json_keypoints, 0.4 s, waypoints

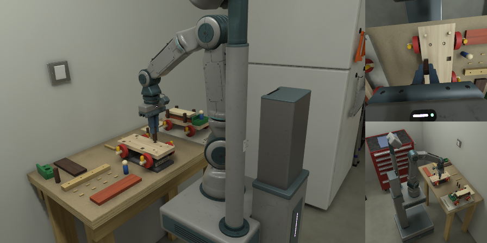R 399 -5 136, 0 0 -100, 1 100 0, 13. Base. Camera -415 743 575, 62 -71 -35, -76 -64 -5
{"arm": {"points": [399.0, -4.9, 256.3, 399.0, -21.2, 136.2, 399.2, 11.5, 136.3]}, "base": [0.0, 0.0, 0.000]}

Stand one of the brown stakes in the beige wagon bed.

{"arm": {"points": [399.0, -4.8, 250.3, 399.1, -14.9, 130.3, 399.2, 5.5, 130.4]}}
